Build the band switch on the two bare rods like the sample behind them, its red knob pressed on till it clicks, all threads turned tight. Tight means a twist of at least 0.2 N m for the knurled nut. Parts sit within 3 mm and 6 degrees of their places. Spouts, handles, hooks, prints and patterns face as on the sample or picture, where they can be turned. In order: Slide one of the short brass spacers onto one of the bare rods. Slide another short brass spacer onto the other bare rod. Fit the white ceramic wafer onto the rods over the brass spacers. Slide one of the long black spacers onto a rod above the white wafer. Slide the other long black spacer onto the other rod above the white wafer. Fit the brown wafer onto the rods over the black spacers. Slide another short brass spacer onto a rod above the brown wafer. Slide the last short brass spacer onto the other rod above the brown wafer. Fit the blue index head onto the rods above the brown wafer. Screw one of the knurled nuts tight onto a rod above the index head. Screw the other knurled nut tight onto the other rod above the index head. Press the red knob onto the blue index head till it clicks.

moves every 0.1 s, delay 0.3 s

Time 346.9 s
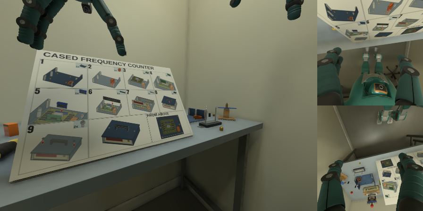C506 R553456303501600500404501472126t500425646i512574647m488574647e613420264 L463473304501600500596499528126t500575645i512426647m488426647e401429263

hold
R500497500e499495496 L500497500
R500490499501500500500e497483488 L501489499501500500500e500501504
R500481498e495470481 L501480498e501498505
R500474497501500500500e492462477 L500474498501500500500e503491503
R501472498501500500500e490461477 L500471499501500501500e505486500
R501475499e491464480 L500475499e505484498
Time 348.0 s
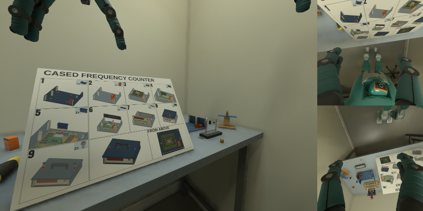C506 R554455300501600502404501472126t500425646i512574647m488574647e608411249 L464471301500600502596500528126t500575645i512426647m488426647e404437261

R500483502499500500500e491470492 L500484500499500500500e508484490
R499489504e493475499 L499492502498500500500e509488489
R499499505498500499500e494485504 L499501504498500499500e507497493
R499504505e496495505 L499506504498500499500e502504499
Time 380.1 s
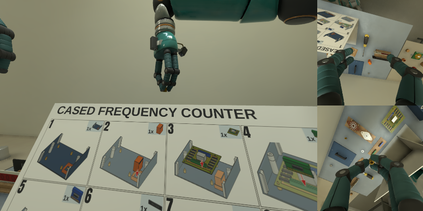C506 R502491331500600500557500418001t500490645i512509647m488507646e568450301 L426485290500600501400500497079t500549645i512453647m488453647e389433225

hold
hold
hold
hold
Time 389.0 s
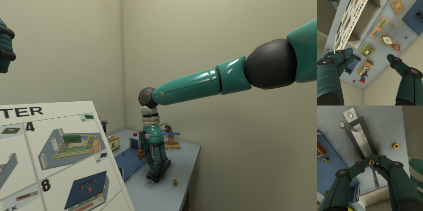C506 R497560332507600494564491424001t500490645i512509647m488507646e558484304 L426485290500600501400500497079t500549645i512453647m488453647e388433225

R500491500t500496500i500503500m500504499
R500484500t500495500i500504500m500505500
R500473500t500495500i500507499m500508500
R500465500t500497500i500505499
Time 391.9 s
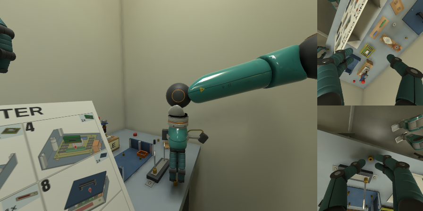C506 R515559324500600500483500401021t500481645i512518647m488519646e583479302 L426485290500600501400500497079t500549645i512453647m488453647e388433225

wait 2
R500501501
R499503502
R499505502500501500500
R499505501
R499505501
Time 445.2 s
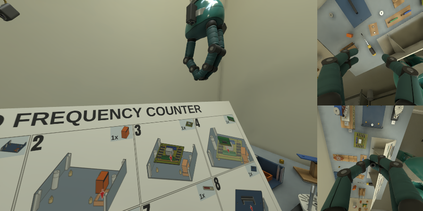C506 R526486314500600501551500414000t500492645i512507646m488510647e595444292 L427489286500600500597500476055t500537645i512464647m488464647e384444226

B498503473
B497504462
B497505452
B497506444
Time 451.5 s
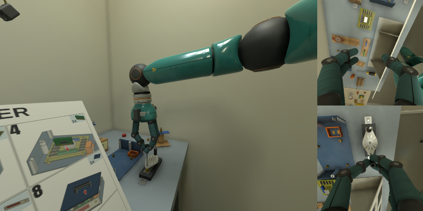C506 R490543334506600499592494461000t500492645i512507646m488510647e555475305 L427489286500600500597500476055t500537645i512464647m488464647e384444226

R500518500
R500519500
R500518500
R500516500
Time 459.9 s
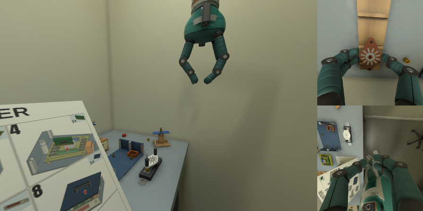C506 R528488316500600500596500471014t500484646i512515646m488515647e596447292 L367562293500600500464500407054t500536645i512465647m488465647e377470227

Lt500495500i500505500m500505500
Lt500495500i500505500m500505500
Lt500499500i500501500m500501500
Lt500495499i500503499m500503499
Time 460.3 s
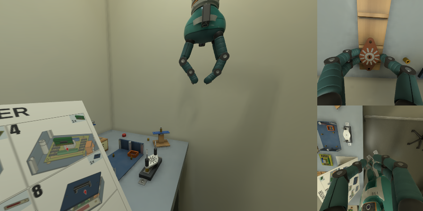C506 R528488316500600500596500471014t500484646i512515646m488515647e596447292 L366562293500600500464500407043t500531646i512470647m488470647e377470227

Lt500491497i500506498m500507498
Lt500488497i500508498m500509498
hold
Lt500489497i500509498m500509498
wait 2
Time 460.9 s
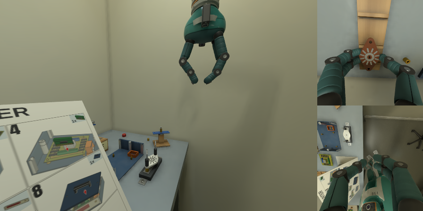C506 R528488316500600500596500471014t500484646i512515646m488515647e596447292 L366562293500600500464500407041t500529645i512471646m488471647e377470227

L500492501
L502484502500501500500
L511475505500505500500
L521471510500511499500
L532473516500517499500
L540479520500522500500
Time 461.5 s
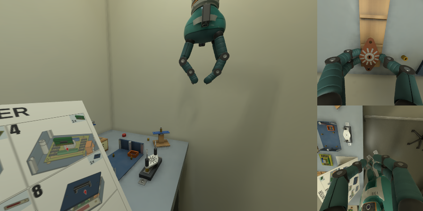C506 R528488316500600500596500471014t500484646i512515646m488515647e596447292 L368555294500600500461500408041t500529645i512471646m488471647e377467226

L544481522500526500500
L544481522500528500500
L544481522500531500500
L544481522500532499500
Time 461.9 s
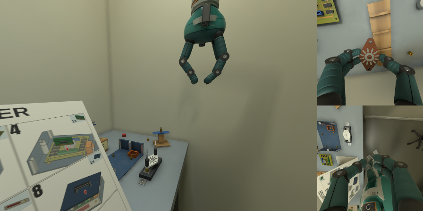C506 R528488316500600500596500471014t500484646i512515646m488515647e596447292 L385545302500600500434500425041t500529645i512471646m488471647e380462231

L544481522500532499500
L544481522500533500500e522493524
L543481522500532500500e524492525
L544481522500531500500
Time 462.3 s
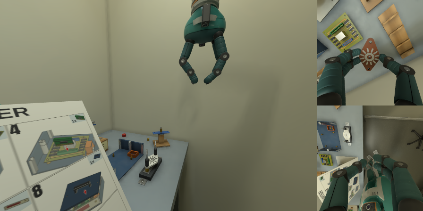C506 R528488316500600500596500471014t500484646i512515646m488515647e596447292 L404536311501600500407501464041t500529645i512471646m488471647e387460240

L544483521500529500500
L543480522500527500500
L540482520500522500500
L536485518500517500500
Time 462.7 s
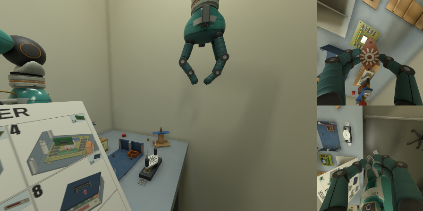C506 R528489316500600500596500471014t500484646i512515646m488515647e596447292 L424528320500600500401500510041t500529645i512471646m488471647e398458251

L527489514500512500500
L517493509500507500500
L508497504
L502499501
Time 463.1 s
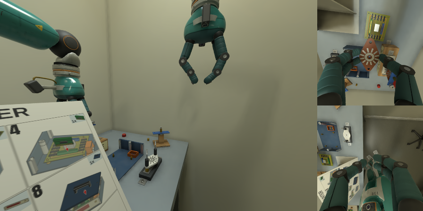C506 R528488316500600500596500471014t500484646i512515646m488515647e596447292 L439522328500600500407500537041t500529645i512471646m488471647e410457259

hold
hold
hold
B500497500
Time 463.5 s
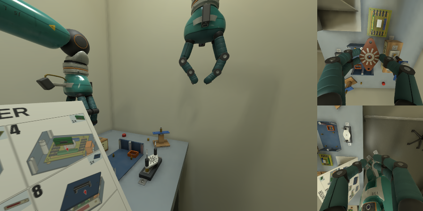C506 R528488316500600500596500471014t500484646i512515646m488515647e596447292 L441521329500600500408500539041t500529645i512471646m488471647e412457260

B500493500
B500488501
B500483501
B500479501
B500475501
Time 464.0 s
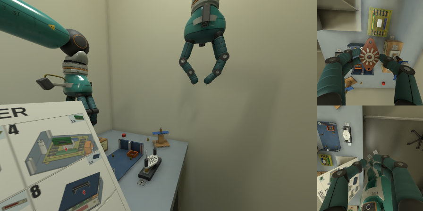C506 R528488316500600500596500471014t500484646i512515646m488515647e597447293 L441521329500600500408500539041t500529645i512471646m488471647e413457260

B500471501
B500468501
B500466501
B500465501
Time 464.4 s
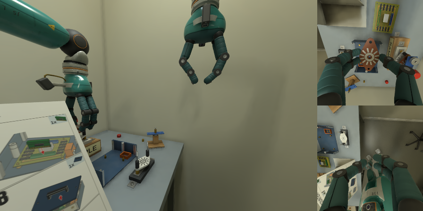C506 R528488316500600500596500471014t500484646i512515646m488515647e598447293 L441521329500600500408500539041t500529645i512471646m488471647e414457261

B500464501
B500463502
B500463502
B499465501
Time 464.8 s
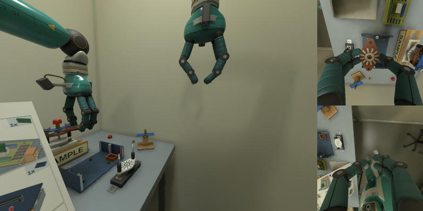C506 R528488316500600500596500471014t500484646i512515646m488515647e598447293 L441521329500600500408500539041t500529645i512471646m488471647e414457261

B499467501
B500469501
B500472501
B500475501
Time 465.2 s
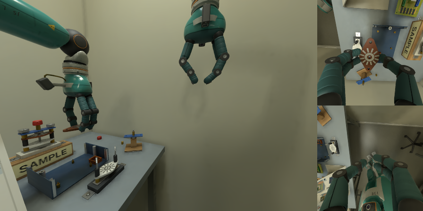C506 R528489316500600500596500471014t500484646i512515646m488515647e598447293 L441521329500600500408500539041t500529645i512471646m488471647e414457260

B500480501
B500484501
B500489500
B500493500
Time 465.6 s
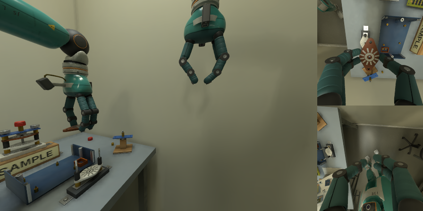C506 R528489316500600500596500471014t500484646i512515646m488515647e597447293 L441521329500600500408500539041t500529645i512471646m488471647e413457260

hold
hold
hold
L500505500
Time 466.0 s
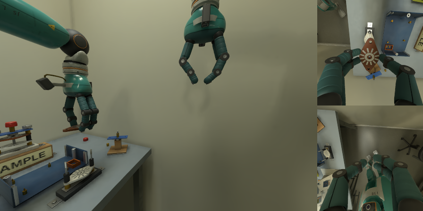C506 R528489316500600500596500471014t500484646i512515646m488515647e596447292 L441521329500600500408500539041t500529645i512471646m488471647e412457260

L501512500
L502521501
L501527501
L500529501500501500500
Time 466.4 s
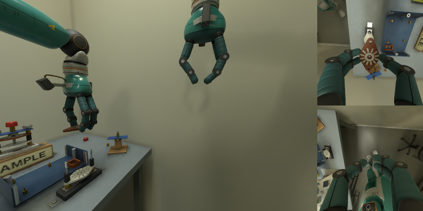C506 R528488316500600500596500471014t500484646i512515646m488515647e596447292 L441522329500600500408500539041t500529645i512471646m488471647e412458260

L501528500
L501522500
L500514500
L500506500
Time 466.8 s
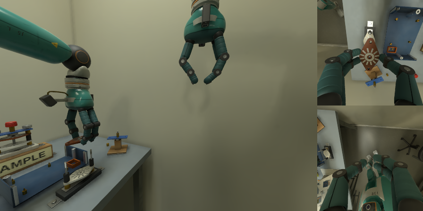C506 R528489316500600500596500471014t500484646i512515646m488515647e596447292 L442534329500600500408500540041t500529645i512471646m488471647e412464262

hold
L500500500
hold
hold
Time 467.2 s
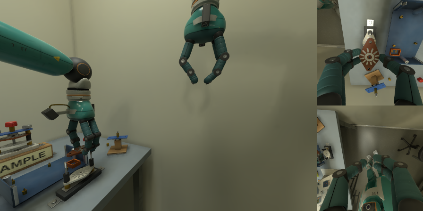C506 R528488316500600500596500471014t500484646i512515646m488515647e596447292 L442539329500600500408500540041t500529645i512471646m488471647e412466262

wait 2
L500500499
L499501497
L498502495501499499500
L498502495
L498502496
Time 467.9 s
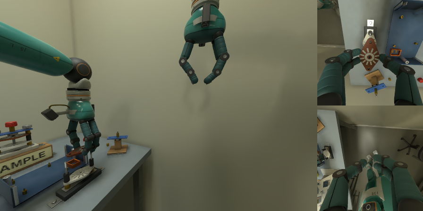C506 R528488316500600500596500471014t500484646i512515646m488515647e596447292 L442539329500600500408500540041t500529645i512471646m488471647e412466261

L498502496501499500500
L498502496
L499503497
L499505498
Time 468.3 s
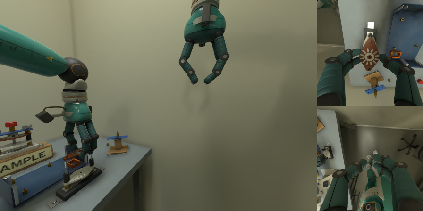C506 R528489316500600500596500471014t500484646i512515646m488515647e596447292 L441540327501600501408500539041t500529645i512471646m488471647e409466260

L499505499
L500505500
L500506500
L500504500
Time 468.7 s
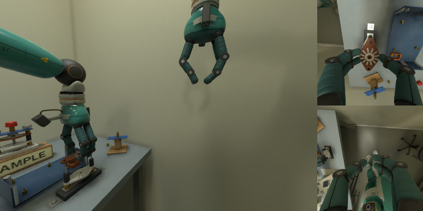C506 R528488316500600500596500471014t500484646i512515646m488515647e596447292 L440542326501600502408500538041t500529645i512472646m488471647e408466259

L500502499
hold
hold
L500505500
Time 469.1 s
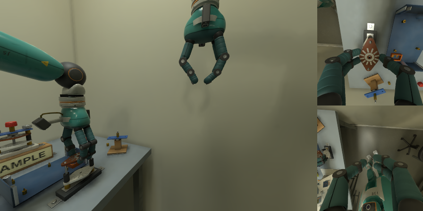C506 R528488316500600500596500471014t500484646i512515646m488515647e596447292 L440544326501600502408500538041t500529645i512472646m488471647e408467259

L500511500
L500513500
L500512500
L500509500
L500506500
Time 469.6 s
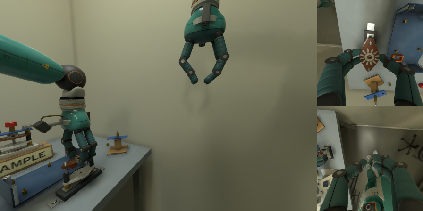C506 R528489316500600500596500471014t500484646i512515646m488515647e596447292 L440547326501600501408500538041t500529645i512472646m488471647e408470260

hold
hold
hold
Lt500495499i500504499m500505499
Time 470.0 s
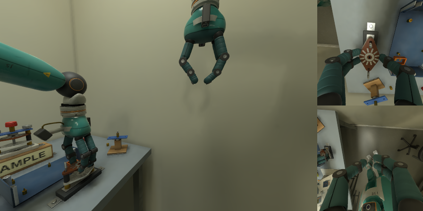C506 R528488316500600500596500471014t500484646i512515646m488515647e596447292 L440550326501600502408500538041t500529645i512472646m488471647e409471260

L500499500t500499500i500501500m500501500
L500498500t500501500i500498500m500498500
L500497500t500502500i500497500m500497500
L500492500t500504500i500496500m500496500
L500485500t500506500i500494500m500495500
L500476500i500496500
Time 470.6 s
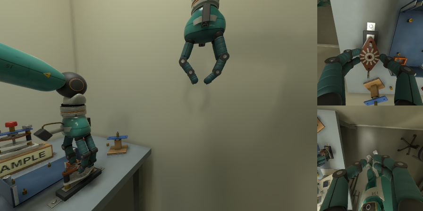C506 R528489316500600500596500471014t500484646i512515646m488515647e596447292 L440550326501600502408500538044t500531645i512470646m488470647e409471260

L500470501i500497500
L500473501
L500482500
L499491500
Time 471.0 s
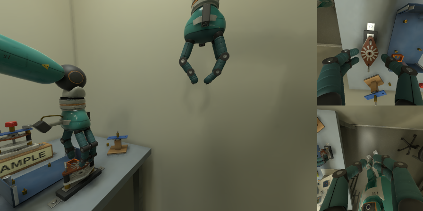C506 R528488316500600500596500471014t500484646i512515646m488515647e596447292 L440542326501600502408500538054t500536645i512465646m488465647e408466259

hold
L500500500
hold
hold
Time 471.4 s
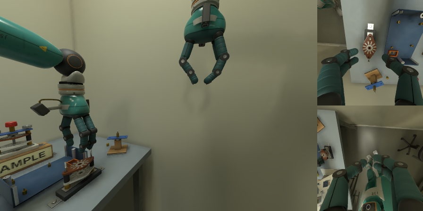C506 R528489316500600500596500471014t500484646i512515646m488515647e596447292 L440535326501600502408500538055t500537645i512465646m488464647e408463259

hold
L500492500t500492500i500508500m500508500
L500481500500499500500t500488500i500512500m500512500
L500467500501497500500t500488500i500512500m500512500
L500457500501496500500t500488500i500512500m500512500
L497449499500495500500t500497499i500502499m500503499
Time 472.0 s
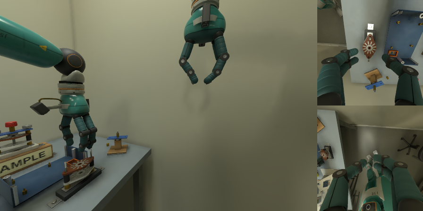C506 R528488316500600500596500471014t500484646i512515646m488515647e596447292 L440532326501600502408500538049t500534646i512467647m488467647e408461258

L492447497500493500500t500498500i500502500m500503500
L481452492500492500500t500498500i500502500m500502500
L469460487500491500500t500493498i500505499m500505499
L459474482500491500500t500499500i500500501m500501500
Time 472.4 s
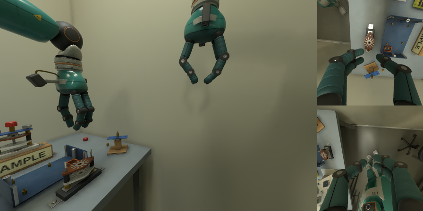C506 R528488316500600500596500471014t500484646i512515646m488515647e596447292 L439513326501600503405500532027t500522645i512478646m488479646e407451255

L452487479500491501500t500496499i500503499m500504499
L449496477499491501500t500501501i500501500m500500501e473495472
L449499478500491500500t500498500m500502500e475497471
L449500478500491500500t500502501i500499501m500499501e477500472
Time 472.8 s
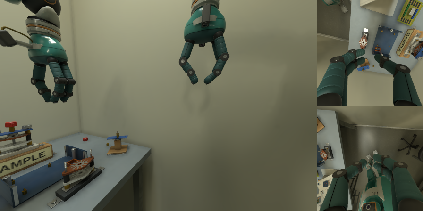C506 R528489316500600500596500471014t500484646i512515646m488515647e596447292 L425498320500600503402500519021t500519644i512480646m488481646e398445246

L449500478500492501500i500500501
L449503478499492501500
L449500478500491501500
L448500478500491501500
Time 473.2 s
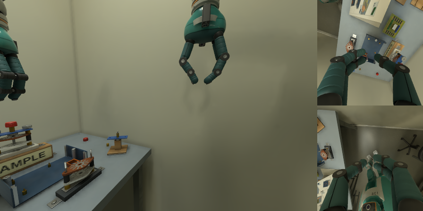C506 R528489316500600500596500471014t500484646i512515646m488515647e596447292 L402498310499600503400499505020t500518645i512481646m488482647e387445233

L448501477500492501500
L449504478500491501500
L451509479500491500500
L457522481500491500500
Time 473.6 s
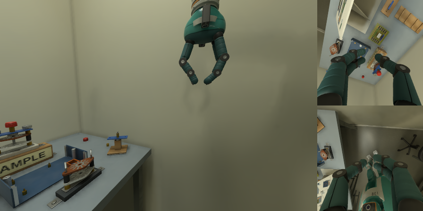C506 R528489316500600500596500471014t500484646i512515646m488515647e596447292 L379498301498600503400498492021t500520645i512481647m488481647e381447223

L466535485500491501500
L479546491500492501500e493513494
L490551496500493501500e495514498
L497551499500494501500e496516501
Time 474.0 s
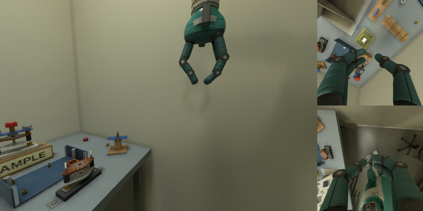C506 R528489316500600500596500471014t500484646i512515646m488515647e596447292 L359505292498600503402498479021t500520645i512482647m488481647e376452217

L499546500501496501500e497515502
L500537499500498500500
L501523500500498500500
L501511500
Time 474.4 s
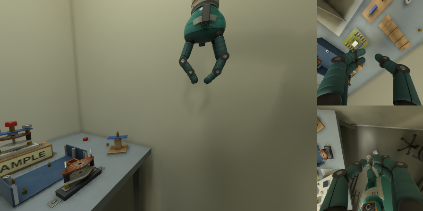C506 R528488316500600500596500471014t500484646i512515646m488515647e596447292 L355526290496600502405497469021t500520645i512482647m488481647e375458217

hold
hold
hold
B500501501
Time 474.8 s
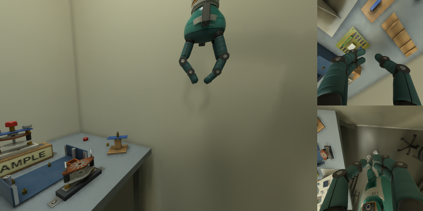C506 R528488316500600500596500471014t500484646i512515646m488515647e596447292 L355535290496600502406497467021t500520645i512482647m488481647e374460218

B501505502
B501511504
B501517506
B502522508
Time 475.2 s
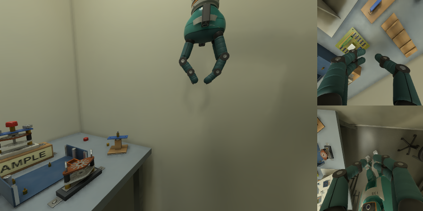C506 R528488316500600500596500471014t500484646i512515646m488515647e596447292 L355535290496600502406497467021t500520645i512482647m488481647e374460218

B503526510
B503530512
B503533513
B503535513
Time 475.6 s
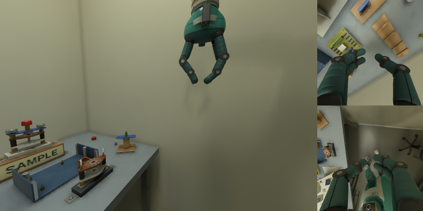C506 R528488316500600500596500471014t500484646i512515646m488515647e596447293 L355535290496600502406497467021t500520645i512482647m488481647e374460218

B503535514
B503535514
B503535514
B503533513
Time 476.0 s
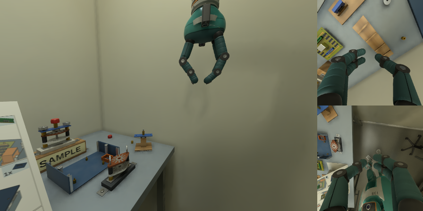C506 R528488316500600500596500471014t500484646i512515646m488515647e596447293 L355535290496600503406497467021t500520645i512482647m488481647e375460218

B503530511
B502526510
B502522509
B502517507
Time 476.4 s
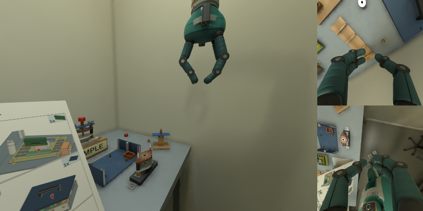C506 R528488316500600500596500471014t500484646i512515646m488515647e596447293 L355535290496600503406497467021t500520645i512482647m488481647e375460218

B501511504
B500505502
hold
hold
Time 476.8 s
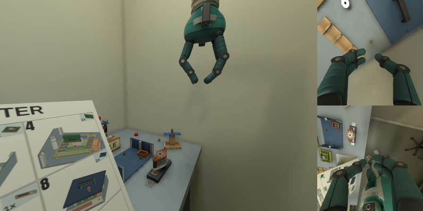C506 R528488316501600500596500471014t500484646i512515646m488515647e597447292 L355535290496600503406497467021t500520645i512482647m488481647e375460218

hold
hold
hold
hold
